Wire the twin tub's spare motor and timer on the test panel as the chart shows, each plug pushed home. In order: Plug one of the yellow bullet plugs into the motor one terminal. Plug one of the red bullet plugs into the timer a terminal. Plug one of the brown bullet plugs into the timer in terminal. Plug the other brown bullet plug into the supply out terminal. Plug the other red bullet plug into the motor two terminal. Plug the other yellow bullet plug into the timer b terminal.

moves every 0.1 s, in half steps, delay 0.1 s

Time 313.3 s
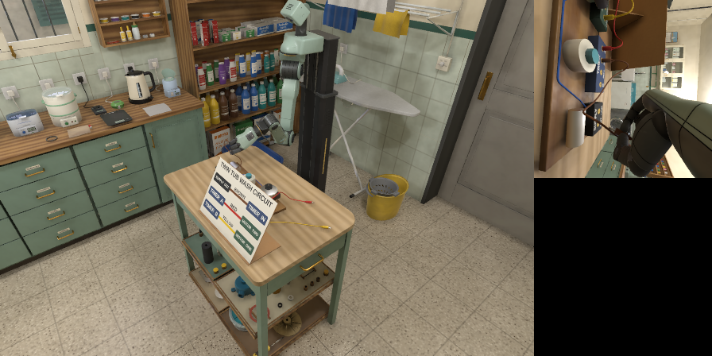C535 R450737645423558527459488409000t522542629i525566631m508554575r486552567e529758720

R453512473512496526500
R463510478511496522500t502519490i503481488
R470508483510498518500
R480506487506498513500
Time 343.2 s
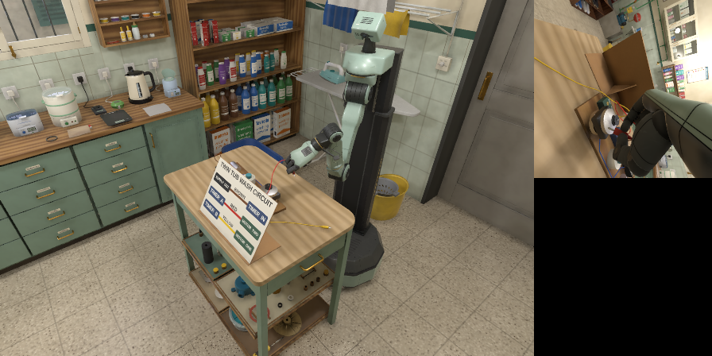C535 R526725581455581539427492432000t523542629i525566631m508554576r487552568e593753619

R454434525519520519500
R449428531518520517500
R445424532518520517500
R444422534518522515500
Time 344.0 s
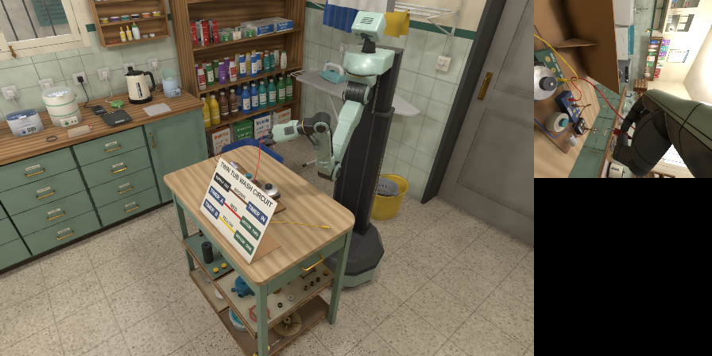C535 R504691596458555572411490456000t523542629i525566631m508554576r487552568e576738600

R471460518511510508500
R482474511507506505500
R489484506504502503500t502517491i504483489
Rt501513494i503487492m500500499r500500499
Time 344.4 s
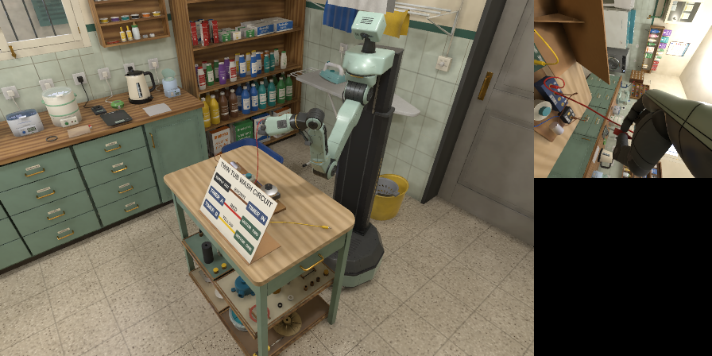C535 R499683600462548579408490462000t523542629i525566631m508554576r487552568e570733597

Rt501508496i502491495
Ri502491494
hold
hold
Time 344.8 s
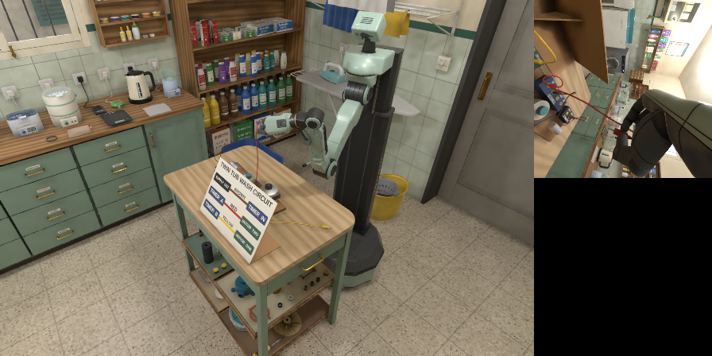C535 R498683600461548579408489461000t523542629i525566631m508554575r487552567e569732597

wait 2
R500502500
R503508496502502500500
R503514490
R507526483504504503500
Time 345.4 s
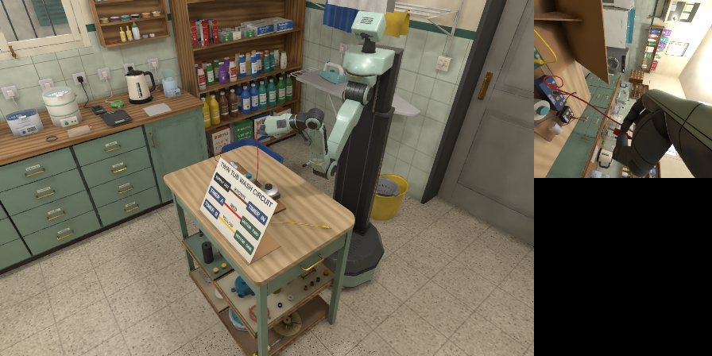C535 R499683600462547579408490462000t523542629i525566631m508554575r487552567e570733597

R509538477506506503500
R513552470506506501500
R514564462508506501500t500510495i502489493m500500501r500500501
R515572452510508503500i502490494
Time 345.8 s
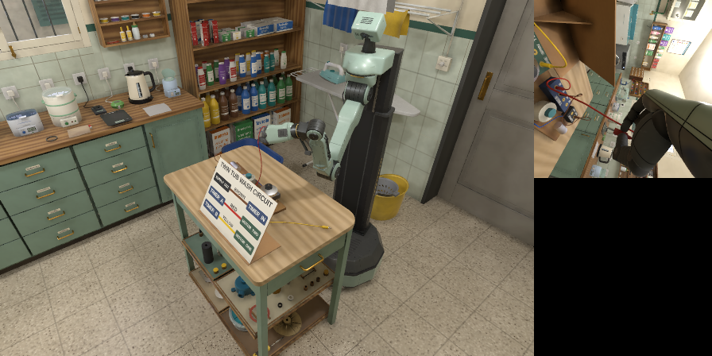C535 R501692595464544582407490465000t523542629i525566631m508554575r487552567e576737599

R512578445510508503500t501511495i503488493
R507576438508506501500t501513493i503486491
R500572435506506501500t501515492i501485490
R490566432504504501500t502517490i499483488
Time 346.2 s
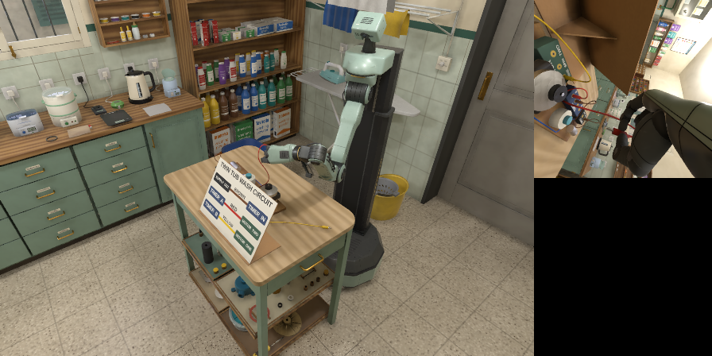C535 R503708583468537587405490470000t523542629i529565631m508554576r487552568e583741600

R482564431504502501500t503519489i502482487
R473562435502502500500
R466560440500502498500i503482488
R465558450500500498500
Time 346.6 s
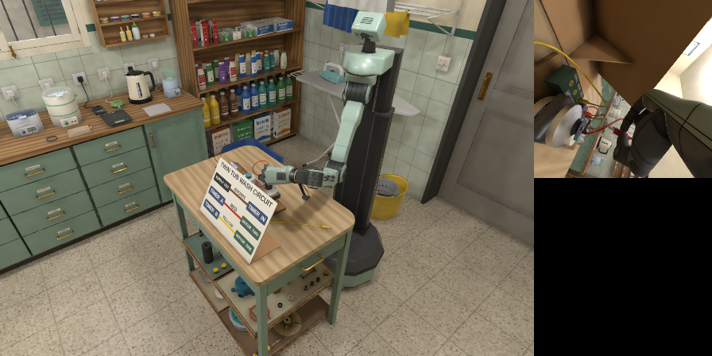C535 R499723568471533590404490473000t523542629i525565631m508554576r487552568e582737595

R465554460500500498500
R472546474500500500500
R476538484500500500500
R483528491
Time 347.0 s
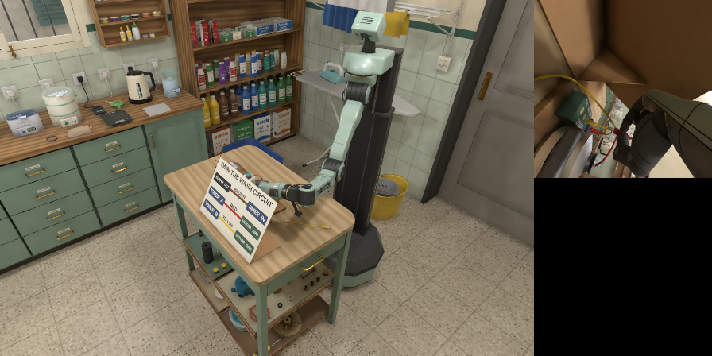C535 R492735559473531591404491475000t523543628i525565631m508554576r487552568e578731590

R489516494498500498500
R494508497t503517491i503483488
Rt502512494i502487491m500500499r500500499
Rt502508497i501491494
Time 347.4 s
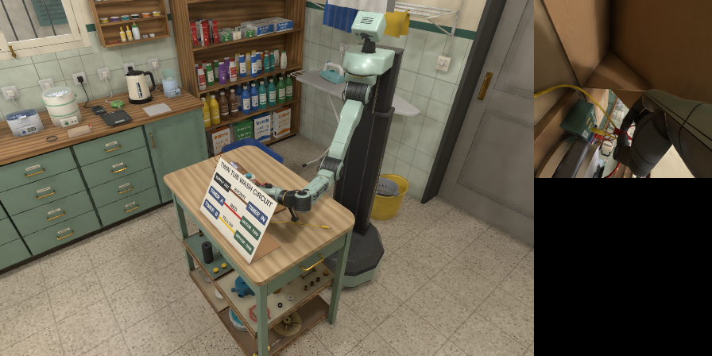C535 R489739558474531591403492475000t523542628i525565631m508554576r487552568e576729588

hold
hold
hold
hold
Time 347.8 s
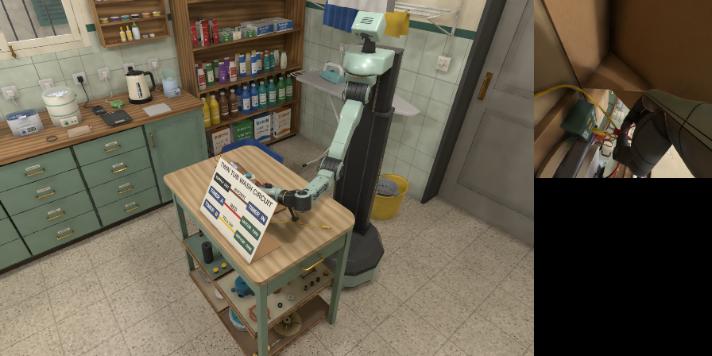C535 R489739558474532591403492475000t523542629i525565631m508554575r487552567e576729589

R500504500
R500510500502500498500
R500518502503498496500
R500526502
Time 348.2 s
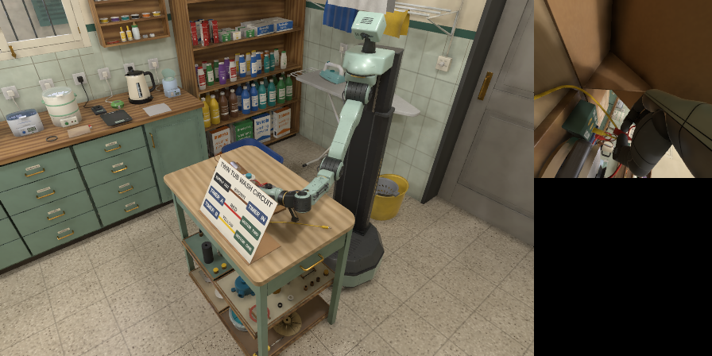C535 R489740558474531591403493475000t523542629i525565631m508554575r487552567e576729589

R502528502500498498500t500510496m500500501r500500501
R502526500503500496500
R500522500
R500512500
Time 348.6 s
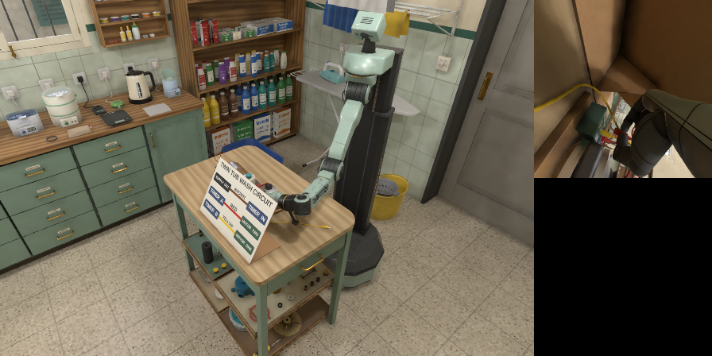C535 R490746558474531592404496474000t523542629i525566631m508554575r487552567e577730589

R500506500
hold
hold
R500500500498498500500
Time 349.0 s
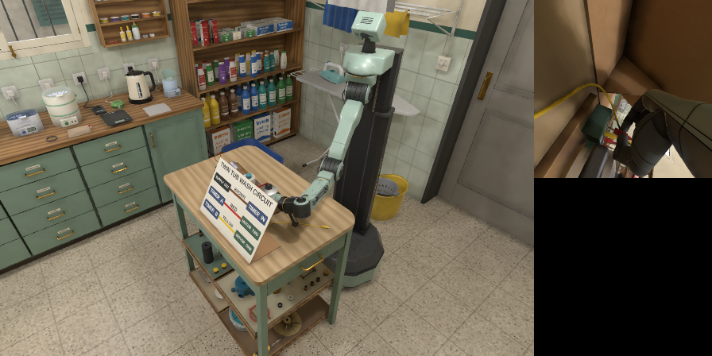C535 R490748558474530592403496474000t523542629i525566631m508554576r487552568e576730589

R500504500
R500506500
R500508500
R500508500
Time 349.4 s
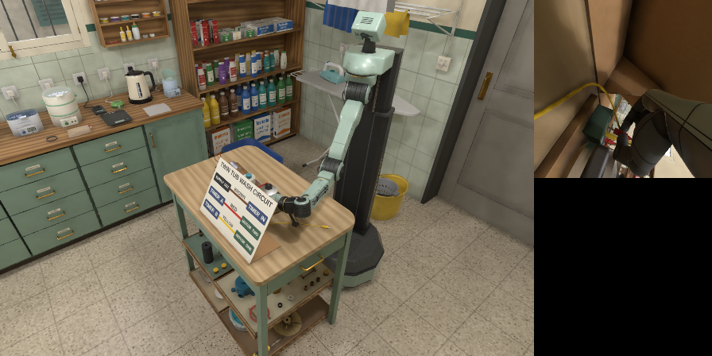C535 R490749558473531591404496473000t523542629i525566631m508554576r487552568e577731590

R500508500
hold
Rt501510495i502489494
Rt502512494i503487493
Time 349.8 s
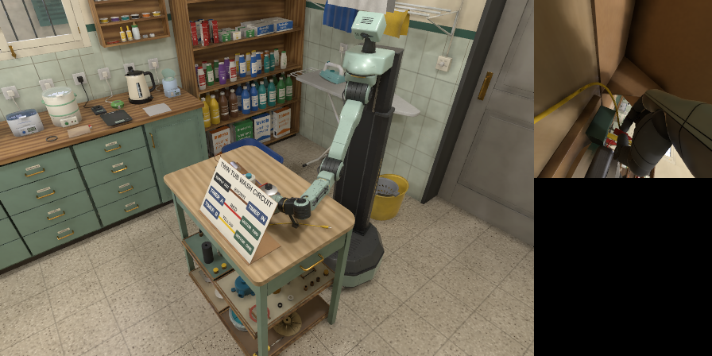C535 R490750558473531591404496473000t522542629i525566631m508554576r487552568e577731590

Rt502514493i503486492
Rt502516492i502483490
R504502501500500500500t502518490i500481487
Ri503482488
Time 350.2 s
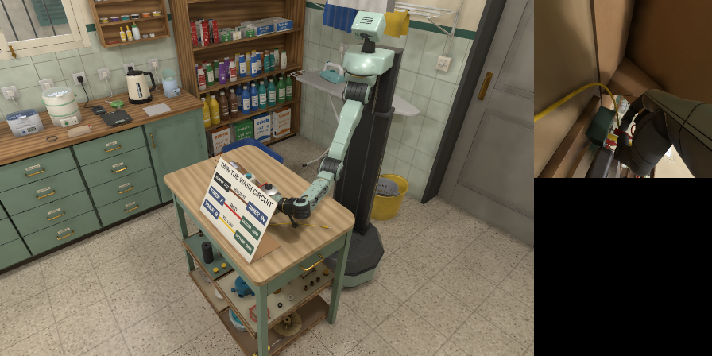C535 R489750558473531591404496473000t521543629i525566632m508554576r487552568e577731590

Rt503513493i503486491m500500499r500500499
Rt502510496i502489494
R500502500t502511495i502487493
R498506498t503512494i503487492
